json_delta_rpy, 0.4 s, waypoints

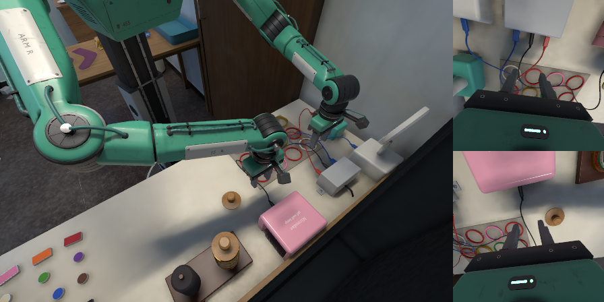R 595 -49 918, -1 0 -100, -26 -96 0, 40. L 658 206 919, 1 0 -100, -25 -97 0, 46. Base. Camera 763 -352 1479, -45 44 -78, 74 67 -5

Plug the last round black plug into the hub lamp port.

{"right": {"position": {"x": -15.8, "y": -0.4, "z": 20.5}, "rotation": {"roll": 0.0, "pitch": 0.4, "yaw": 0.0}}, "left": {"position": {"x": -9.0, "y": 0.3, "z": 5.6}, "rotation": {"roll": 0.0, "pitch": 0.2, "yaw": 0.0}}, "base": {"forward": 0.2, "left": -0.1, "turn_left": 0.0}}
